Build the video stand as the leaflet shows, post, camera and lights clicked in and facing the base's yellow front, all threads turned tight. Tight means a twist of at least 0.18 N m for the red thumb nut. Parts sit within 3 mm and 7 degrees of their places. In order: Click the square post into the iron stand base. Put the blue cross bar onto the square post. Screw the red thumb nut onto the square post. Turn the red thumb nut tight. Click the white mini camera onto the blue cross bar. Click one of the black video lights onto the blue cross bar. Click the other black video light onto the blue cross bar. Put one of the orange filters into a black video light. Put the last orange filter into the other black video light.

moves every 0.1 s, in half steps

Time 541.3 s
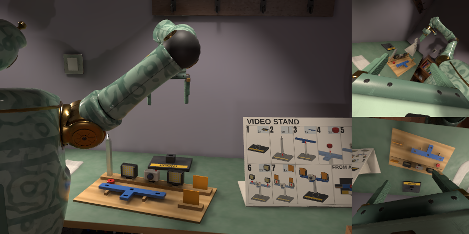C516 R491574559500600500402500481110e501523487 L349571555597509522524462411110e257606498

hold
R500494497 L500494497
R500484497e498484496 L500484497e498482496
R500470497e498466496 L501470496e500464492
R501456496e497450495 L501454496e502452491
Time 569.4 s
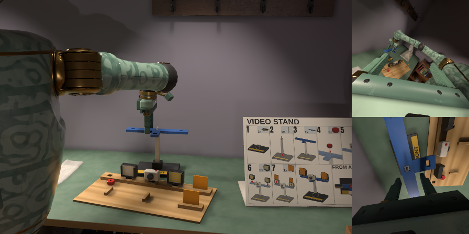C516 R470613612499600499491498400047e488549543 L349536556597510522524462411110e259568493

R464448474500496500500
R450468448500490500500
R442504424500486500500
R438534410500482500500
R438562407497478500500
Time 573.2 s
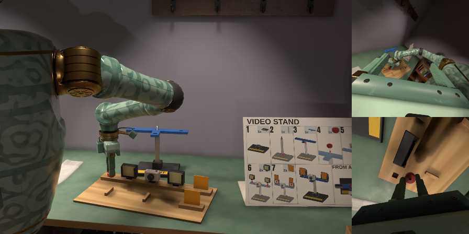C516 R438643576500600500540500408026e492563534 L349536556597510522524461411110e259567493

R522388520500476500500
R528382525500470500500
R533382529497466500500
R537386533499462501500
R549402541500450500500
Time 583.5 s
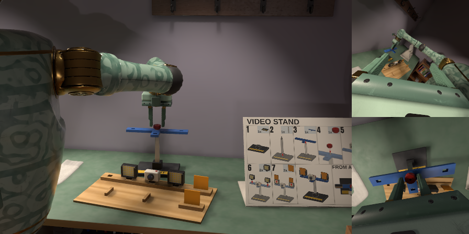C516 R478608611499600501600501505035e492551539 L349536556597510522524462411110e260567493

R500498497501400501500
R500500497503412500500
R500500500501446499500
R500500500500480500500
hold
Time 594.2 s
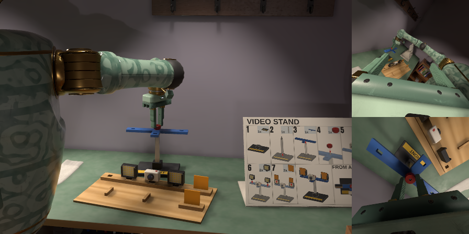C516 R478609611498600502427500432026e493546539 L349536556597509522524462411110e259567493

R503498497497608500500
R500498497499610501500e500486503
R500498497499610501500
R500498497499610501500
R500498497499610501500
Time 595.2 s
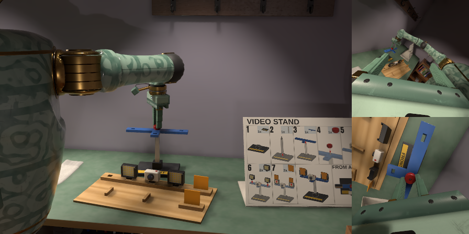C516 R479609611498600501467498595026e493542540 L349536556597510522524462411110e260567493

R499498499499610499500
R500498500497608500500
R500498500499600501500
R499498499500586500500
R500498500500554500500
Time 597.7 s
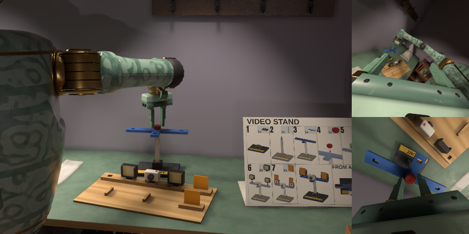C516 R478609611499600501423500436034e492546539 L349536555597510522524462411110e259568493

R501500499500390500500
R499498499503390500500
R499500499503390500500
R501498499501392499500
R500500500500390500500e497500500
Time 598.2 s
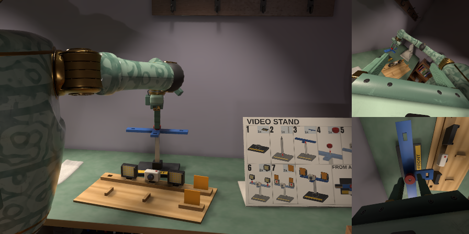C516 R479609611499600501512501401034e493549539 L349535555597510522524462411110e259568493

R500498500500390500500
R499498499500390500500
R500500497503390500500
R501500499503390500500
R501500499501390499500
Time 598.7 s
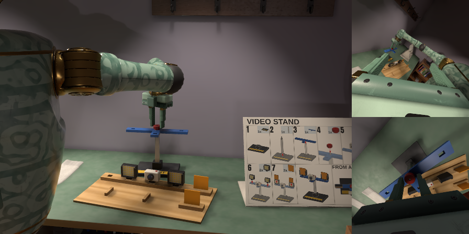C516 R479609611499600501590502457034e492550539 L349536555597510522524462411110e259567493

R499500499500390500500
R500500500500392500500
R500498500501392501500
R500500500501398501500
R500498500501412501500e500500500
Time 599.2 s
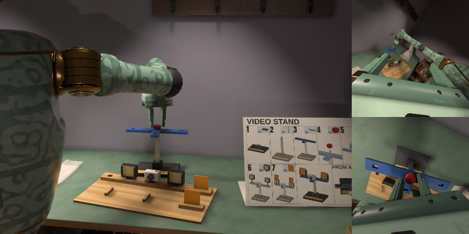C516 R478609611498600501588501548034e491553539 L349536555597510522524462411110e259567493

R500500497501448499500
R500498497501480499500
R500500500500498500500
hold
R500498500
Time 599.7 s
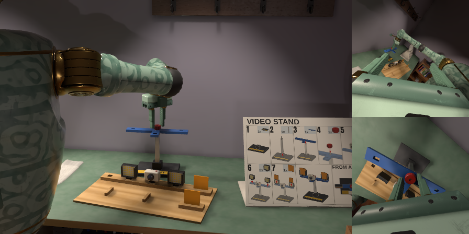C516 R479609611499600501579500561034e492552539 L349536556597510522524462411110e259567493

R499498499500500500490
hold
hold
R500500497500500500495
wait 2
R499500499500502500500
R499500499500516500500
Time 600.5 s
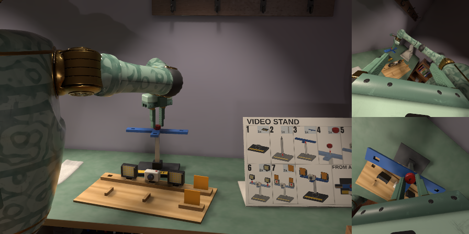C516 R479609611499600501580500560027e492552539 L349536556597510522524462411110e259567493

R499500499500536500500
R500500497500568500500
R500500497499594501500
R501500499499608501500
R501500499497610500500
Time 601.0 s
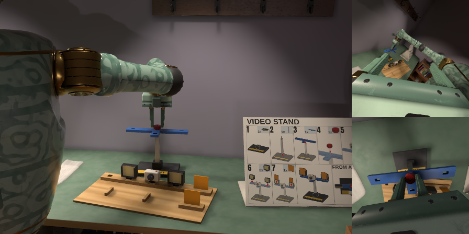C516 R478609611498600501600502491027e492552539 L349536555597509522524462411110e259567493

R500500500497610500500
R500500500499610499500e500486503
R501500499500608500500
R501500499500610500500
R501498499499610499500
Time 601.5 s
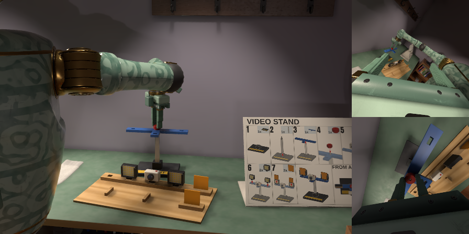C516 R478609611498600502546502411027e492549539 L349536556597509522524462411110e259567493

R501498499497610500500
R501498499497610500500
R501498499497610500500
R501498499499610499500
R501498499499610499500e500488500
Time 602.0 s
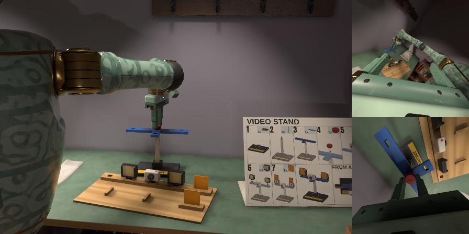C516 R478609611499600501451501413027e492548539 L349536556597509522524462411110e259567493

R501498499499610501500
R501498499499610501500
R500498497499610501500
R500498497497610500500
R500498497499610501500e500486503
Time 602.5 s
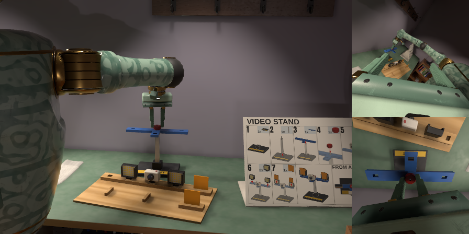C516 R478609611499600501400499495027e492546539 L349536556597510522524462411110e260567493

R500498497499610501500
R500498497499608501500
R500498497499610501500
R500498497500610500500
R500498497500610500500
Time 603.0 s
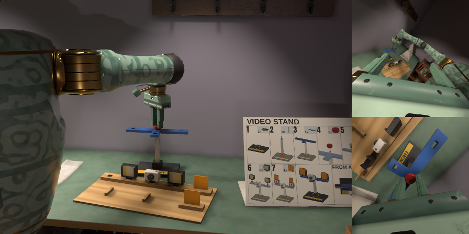C516 R478609611499600501433498575027e493543540 L349536556597510522524462411110e260567493

R501498499499610501500
R501498499499610501500e498486506
R499498499499608501500
R499498499499608499500
R500498500499602499500
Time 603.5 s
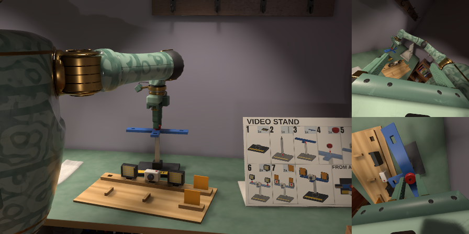C516 R478609611499600501526499597027e492540540 L349536556597510522524462411110e259568493

R500498500499588501500
R500498500500554500500
R500498500500520500500
hold
hold
R500498500500484500510
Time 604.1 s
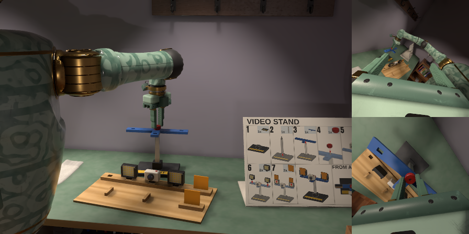C516 R478610611499600501563500578027e492540541 L349536555597510522524462411110e259568493

R500498500500462500508
R500498500501432501500
R500500497501406501500
R500500497501392499500e501504499
R500500497501390499500
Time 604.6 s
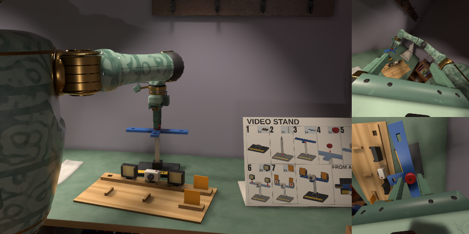C516 R478609611499600501502499600037e492541540 L349535555597510522524462411110e259567493

R500500500500392500500
R501500499500390500500
R500500500500390500500
R500498497501390499500
R499500499501390499500
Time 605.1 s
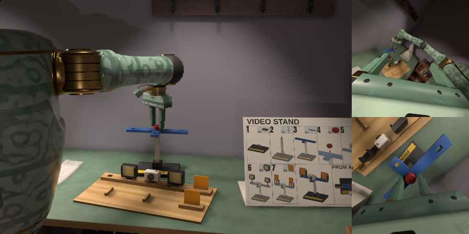C516 R478609611498600501424498565035e492544540 L349536556597510522524462411110e260567493

R500498500500390500500
R500500500500390500500e499502501
R501500499500392500500
R501498499501390499500
R499498499501390501500
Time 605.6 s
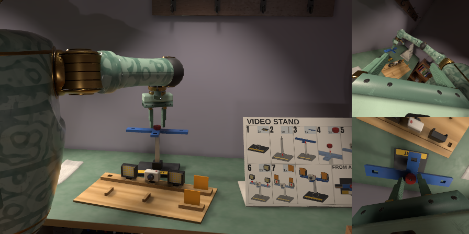C516 R479609611499600501408499461035e492545540 L349536556597510522524462411110e259567493

R499500499501390501500
R500500500501390499500
R500500500501390499500
R499500499500390500500
R500500497500390500500e501502496
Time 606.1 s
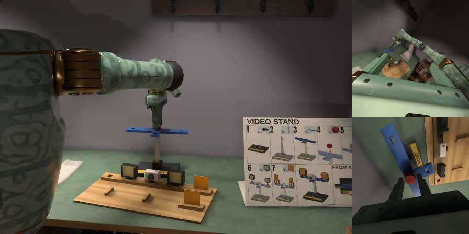C516 R478609611499600501483500401035e492548539 L349536555597510522524462411110e259567493

R501498499503392500500
R501498499503392500500
R500500500500390500500
R500500500500390500500
R500500500501390499500
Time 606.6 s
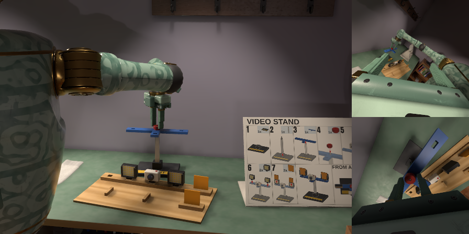C516 R478609611498600501573502432035e492550539 L349536556597510522524462411110e259567493

R501498499503390500500
R500498497501390501500
R501500499500390500500e499504499
R500500500501392499500
R500498500501400501500
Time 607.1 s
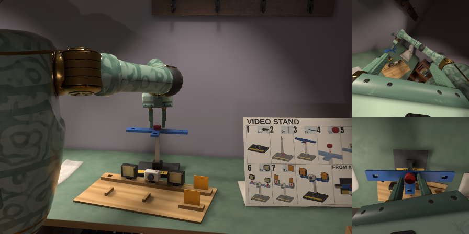C516 R479609611499600501597501524035e492552539 L349535556597510522524462411110e259567493

R499500499501412501500
R499500499500446500500
hold
hold
hold
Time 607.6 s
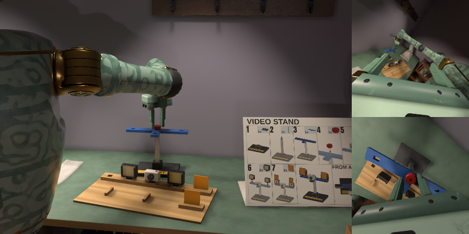C516 R478609611499600501579501561035e491553539 L349536556597509522524462411110e259567493

R501498499500500500486
hold
hold
hold
R499500499500510500500
R499500499500524500492
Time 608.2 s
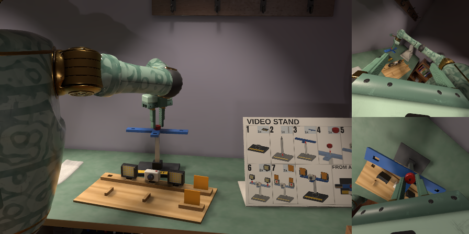C516 R479609611499600501580501559026e491553539 L349536556597510522524462411110e259567493

R499500499500552500500
R499500499500584500500
R500500500500604500500e503490500
R500500500500612500500
R501500499500614500500
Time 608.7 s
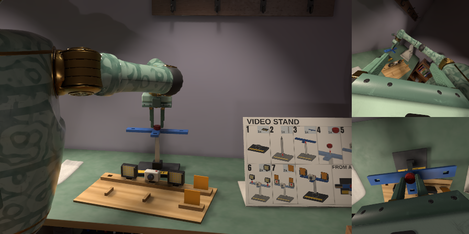C516 R478609611499600501600501500026e492551539 L349535555597509522524462411110e260567493

R501500499499614501500
R501500499499614501500
R500500500497614500500e500486500
R501500499497604500500
R501498499499590499500
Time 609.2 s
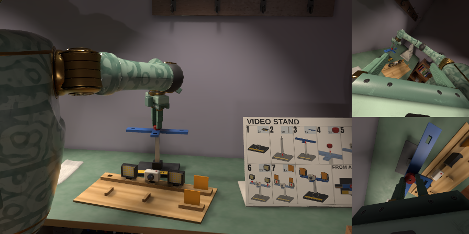C516 R478610611498600501545502411026e492549539 L349536555597509522524462411110e259568493

R501498499499572499500
R501498499500556500500
R501498499500538500500
R501498499500518500500
hold
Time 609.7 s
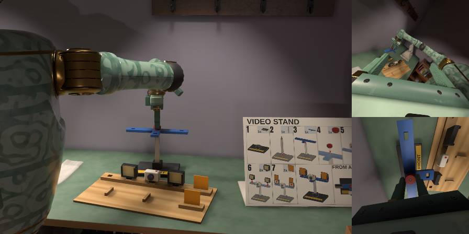C516 R478610611499600501504501400027e492548539 L349536556597510522524462411110e259567493

hold
R500498497500502500521
hold
hold
R500500500
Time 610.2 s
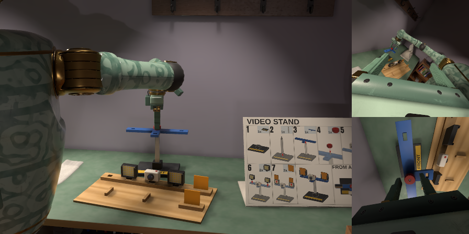C516 R479609610499600501503501400048e493548539 L349535555597510522524462411110e259567493

hold
hold
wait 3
R499472499500500500524
R498450496500498500500
R491450474505490494500
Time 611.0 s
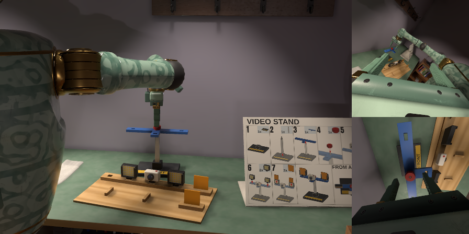C516 R478606611499600501503501400063e493546539 L349536556597510522524462411110e259567493

R480470447509478487500
R473504422513468482500
R471536410516460476500
R479558412521450470500
R491568423523440465500
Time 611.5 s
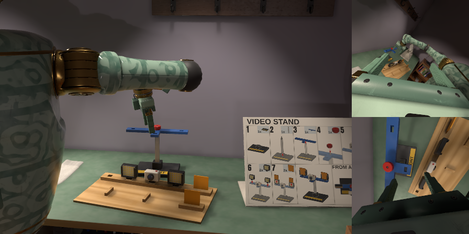C516 R472608592515597518534512407072e506546524 L349536555597509521523462411110e260568493

R505572437526436462500
R511572448528436463500
R513568458526438464500
R513560464525442466500
R511552470521450470500
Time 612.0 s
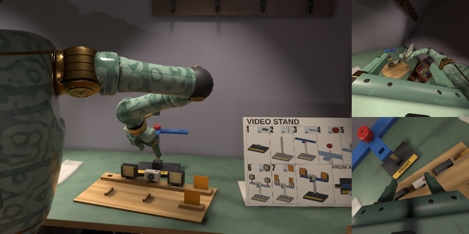C516 R474626579526582552582510443072e512549512 L349535555597510521523462411110e259567493

R511546472520456475500
R507538477516464479500
R506530481513472482500
R504516490508484491500
R501506496503494497500
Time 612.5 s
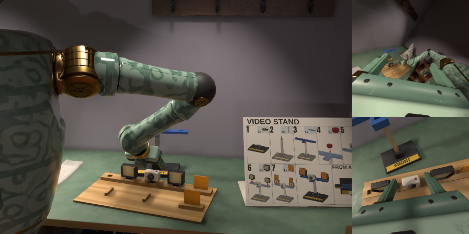C516 R476635574522570568595500469072e513552508 L349535555597510522524462411110e259567493

hold
hold
R500518506
R501538514500498500500e487518521
R501546517
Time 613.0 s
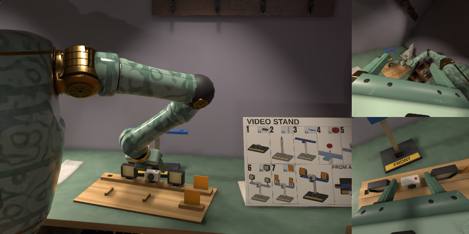C516 R476638574522570568595500470072e512554510 L349535555597509522524462411110e259567493

R502544515
R503538511
R502528510
R502514504
hold
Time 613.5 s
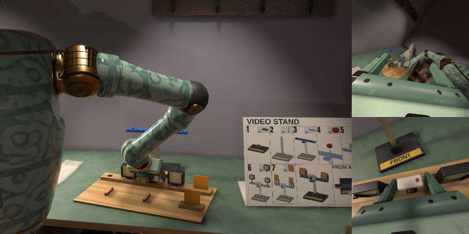C516 R477648578521570569596500471072e509559513 L349536556597510522524462411110e259567493

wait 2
R500500500500500500460
R500500500500500500460
R500500500500500500460
R499500499500500500490
R499500499500500500490
R500500500500500500490
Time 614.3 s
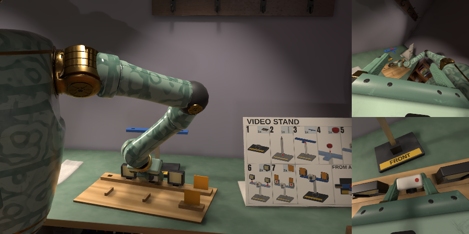C516 R477648578521570569596500471053e509559513 L349536555597509522524462411110e260567493

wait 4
R500476500
R500452500
R500428503
R500412506501498501500
R502400513
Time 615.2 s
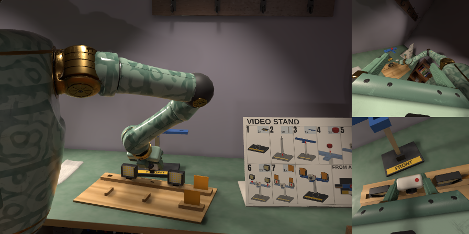C516 R477634579520570569596500471053e513551509 L349535555597509522523462411110e260567493

R503390521500496500500
R502390528500494500500
R501396535500492500500
R501418549500488500500
R504442562500486500500
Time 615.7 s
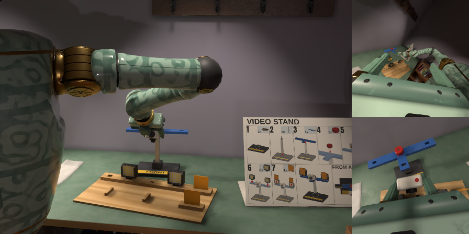C516 R477608587516570570597500478053e517541503 L349535555597509522523462411110e260567493

R502472566500484500500
R504490562500486500500
R503496554501488499500
R502500540500490500500
R501500520500494500500
